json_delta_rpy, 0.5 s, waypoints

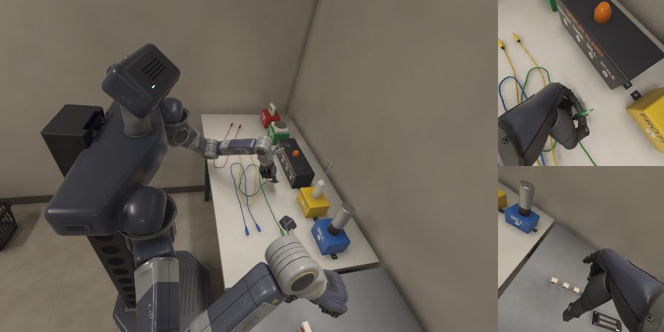R 460 -373 304, 0 0 -100, 100 0 0, 72, tips 15 -12 123, 16 105 124, 6 44 74, -10 40 66, -21 39 60. L 535 215 63, 35 -49 -80, -9 -86 50, 1, tips 18 -34 106, 18 -56 108, 6 -45 63, -11 -43 56, -22 -42 51. Base. Camera 211 -555 872, 17 73 -66, 98 -11 14

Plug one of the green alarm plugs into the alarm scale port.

{"right": {"position": {"x": -0.3, "y": -0.1, "z": 0.2}, "rotation": {"roll": 0.0, "pitch": -0.1, "yaw": 0.0}, "grip": 0.74, "thumb": {"thumb_x": -0.2, "thumb_y": 0.3, "thumb_z": 0.1}, "index": {"index_x": 0.2, "index_y": 0.1, "index_z": 0.4}, "middle": {"middle_x": 0.0, "middle_y": 0.0, "middle_z": -0.1}, "ring": {"ring_x": 0.0, "ring_y": 0.1, "ring_z": -0.3}, "little": {"little_x": 0.3, "little_y": 0.0, "little_z": 0.0}}, "left": {"position": {"x": 33.8, "y": 50.6, "z": -20.0}, "rotation": {"roll": -3.9, "pitch": 1.0, "yaw": 14.4}, "grip": 0.00, "thumb": {"thumb_x": -0.1, "thumb_y": -5.5, "thumb_z": -2.8}, "index": {"index_x": 1.2, "index_y": 6.6, "index_z": -3.8}, "middle": {"middle_x": 0.0, "middle_y": 0.0, "middle_z": -0.1}, "ring": {"ring_x": -0.2, "ring_y": -0.3, "ring_z": -0.3}, "little": {"little_x": 0.5, "little_y": 0.4, "little_z": 0.1}}, "base": {"forward": -0.2, "left": 0.2, "turn_left": 0.0}}
